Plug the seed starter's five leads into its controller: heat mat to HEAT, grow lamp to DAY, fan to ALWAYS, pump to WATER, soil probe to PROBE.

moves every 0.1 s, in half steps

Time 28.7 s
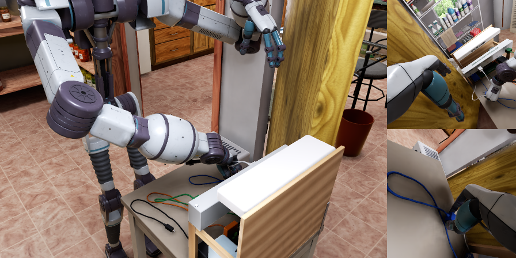C534 R539717492539591486533500594010t521536653i524578655m509554581e424608437 L556604519500600500441500581119t521513652i530370654m506370654e565622626

R439482522500510500500
R451484515502508501500
R459486514502506501500m500501499e512436493
R459488514502506501500e486474488
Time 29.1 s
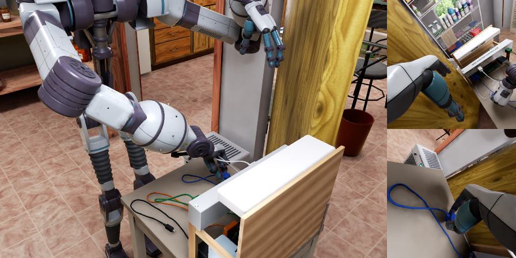C534 R529713495539591483539500592011t521536653i524578655m509555580e426592434 L556604520500600500441500581119t521513652i530370654m506370654e565622626

R461488515502506501500e455518482
R451476513502508501500e411554472
R431454509500514500500e374568466
R420430502500518500500e359556466
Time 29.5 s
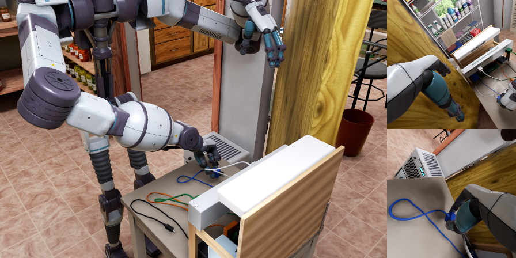C534 R518708498537591482545500590011t521536653i524578655m509556579e410600428 L556604519500600500441500581119t521513652i530370654m506370654e565622626

R426414492500520500500e375524471
R440404482500520500500e397492477
R452400475500518500500e415468479
R460404463500518500500e426456482
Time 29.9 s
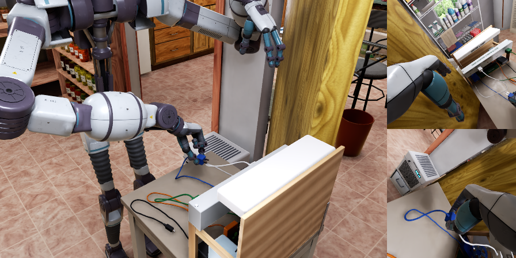C534 R504690495535591476557500582011t521536653i524578655m509556579e387601423 L556604520500600500441500581119t521513652i530370654m506370654e565622626

R466410443499520502500e430448482
R476424421499522502500e434446487
R487446405500520500500e442450490
R499466391500520500500e454456493
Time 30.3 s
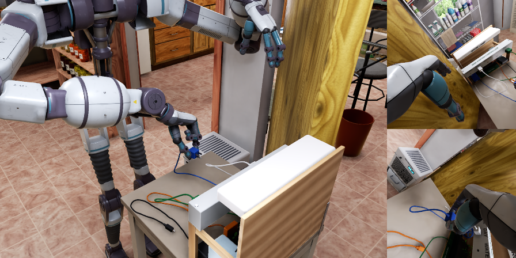C534 R499674480531591471568500574011t521536653i524578655m509556579e373591421 L556604520500600500441500581119t521513652i530370654m506370654e565622626

R508484387499518502500
R517490391499516502500
R522498402500514500500
R527502417500512500500
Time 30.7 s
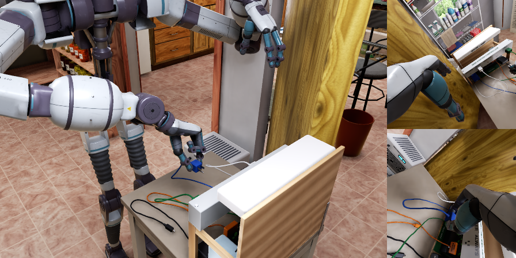C534 R501671458527591468576500565011t521536653i524578655m509556579e369585420 L556604519500600500441500581119t521513652i530370654m506370654e565622626

R531504429
R537502438e529480500
R541504443e534480499
R538504451e533488501
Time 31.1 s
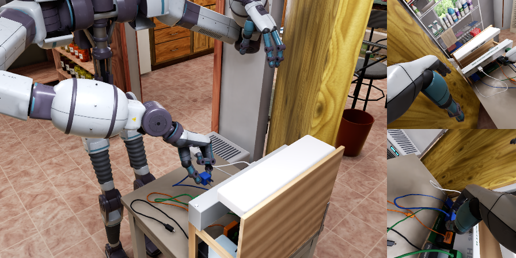C534 R508672445526591467578500563011t521536653i524578655m509556579e373581420 L556604519501600500441500581119t521513652i530370654m506370654e565622626

R528508466e524498499
R517502478e514498500
hold
R501500498
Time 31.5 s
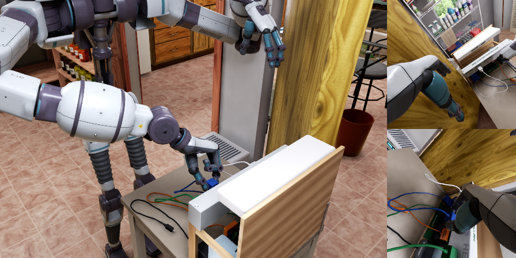C534 R513673440526591468578500563011t521536653i524578655m509556579e377581420 L556604519500600500441500581119t521513652i530370654m506370654e565622626

hold
hold
hold
R503500495
R507498490
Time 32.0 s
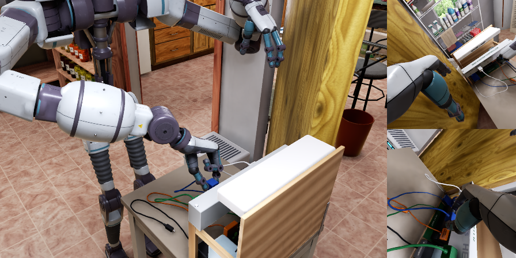C534 R513673439526591467578500563011t521536653i524578655m509556579e377581420 L556604519500600500441500581119t521513652i530370654m506370654e565622626

R509498487
R508498488
R508500488
R508500491
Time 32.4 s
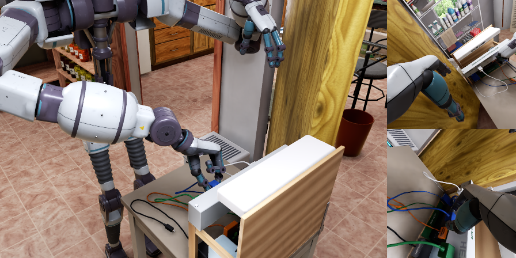C534 R514673437526591467578500563011t521536653i524578655m509556579e379581420 L556604519500600500441500581119t521513652i530370654m506370654e565622626

hold
R502500497
hold
hold
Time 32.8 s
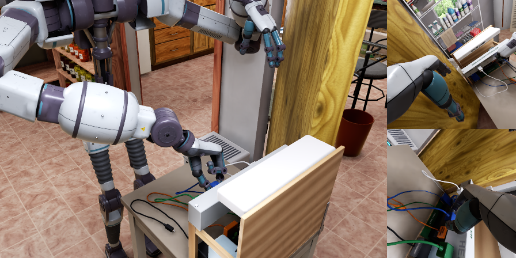C534 R515673436526591467578500563011t521536653i524578655m509556579e379581420 L556604520500600500441500581119t521513652i530370654m506370654e565622626

R505500496t502523494i503478493
R509500494t503529490i505472489
R511500491t503530490i505471489
R511502488
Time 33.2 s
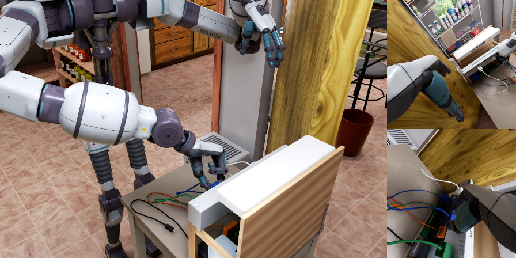C534 R516673435526591467578500563010t523536653i526578655m509556579e380581420 L556604520500600500441500581119t521513652i530370654m506370654e565622626

R511502488
R512502486
R513502484
R511504483
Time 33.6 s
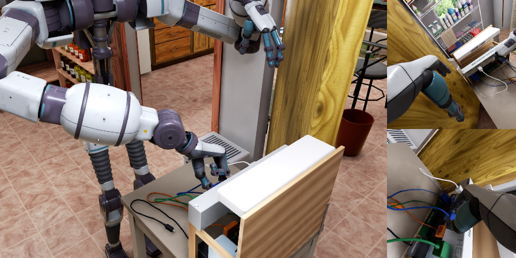C534 R517673434526591468578500563010t523536653i526578655m509556579e381582420 L556604520500600500441500581119t521513652i530370654m506370654e565622626

R509504487
hold
hold
hold
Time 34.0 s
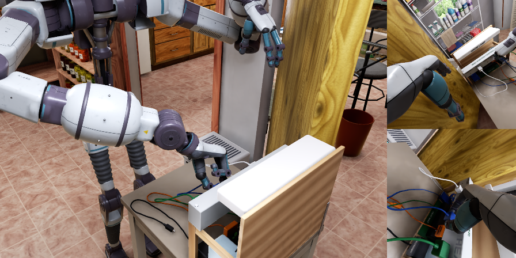C534 R518673433526591468578500563010t524536653i526578655m509556579e382582420 L556604520500600500441500581119t521513652i530370654m506370654e565622626

R504502493t499523493i502478492
R501502498t499508498i500492498
Rt500499500i500501500e503492499
hold
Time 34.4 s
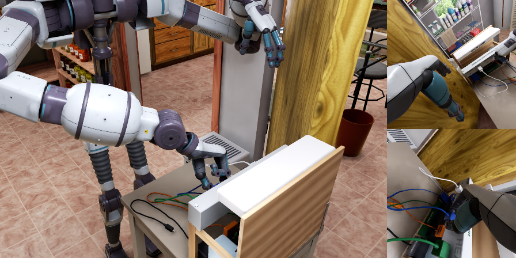C534 R518673433526591467578500563013t524535654i525580655m509556579e381581420 L556604519500600500441500581119t521513652i530370654m506370654e565622626

Rt500499500
R500500500i500500499
R494492506t500498500i500502500
R489480512t499494500i498507500m500499504
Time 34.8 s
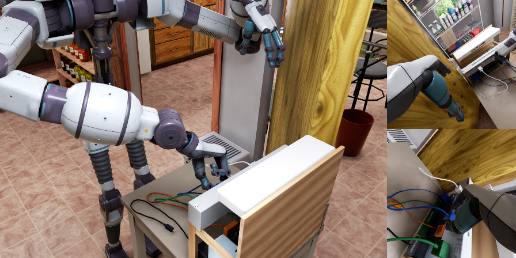C534 R517672434526591467578500563015t524533654i525582655m509556579e381581420 L556604519500600500441500581119t521513652i530370654m506370654e565622626

R483464522t498491500i497510500m500500507
R477452528t498495500i497507500m500500507
R474448531m500500507
R477450528i499500500m500499506e474468499
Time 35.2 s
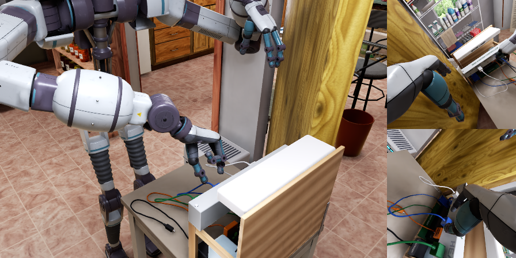C534 R513662439527591467578500563025t522527654i522590655m509555588e376576419 L556604520500600500441500581119t521513652i530370654m506370654e565622626

R483464522m500499506
R489476512
R494492506
R499496502
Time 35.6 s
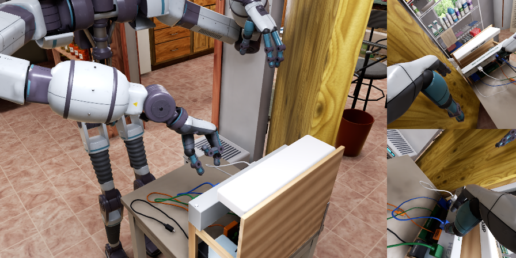C534 R511658442526591467578500563025t522527654i522590655m509554593e373573419 L556604520500600500441500581119t521513652i530370654m506370654e565622626

hold
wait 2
Rt499496501i499505501
Rt499484502i499518502
Rt499471501i499532500
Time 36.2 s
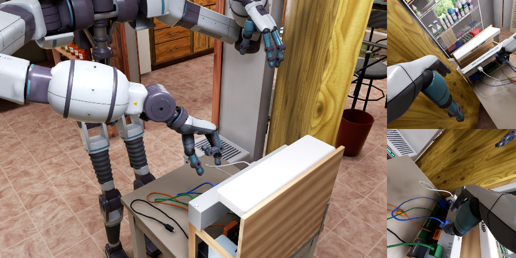C534 R511658442526591467578500563033t521522655i521596656m509554593e373572419 L556604520500600500441500581119t521513652i530370654m506370654e565622626

Rt500467498i500533497
Rt501474496i501522496
hold
hold
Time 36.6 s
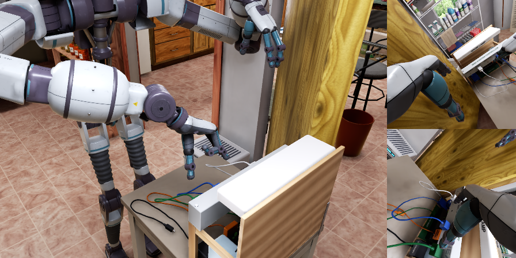C534 R511658442526591467578500563083t521488652i522629653m509554593e373572419 L556604519500600500441500581119t521513652i530370654m506370654e565622626

hold
R487502508498500499500t500501500i500498500
R469506518t500504501i500495501
R444510530498498496500t500508501i500493501
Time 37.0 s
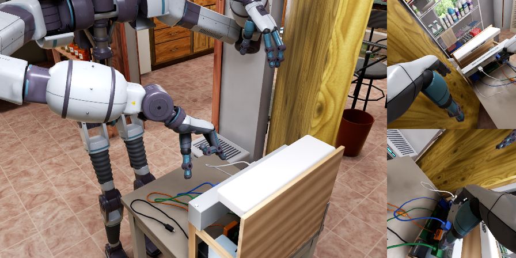C534 R508658443527590467578500563080t522488652i522622655m509554593e371573419 L556604519500600500441500581119t521513652i530370654m506370654e565622626

R427512538498496496500t500510501i500494500e431512502
R411516546496496495500t499511500i499494498e419518506
R405518552496496495500t499511500i499497498e408524511
R401524554497496493500t500511500e402534516
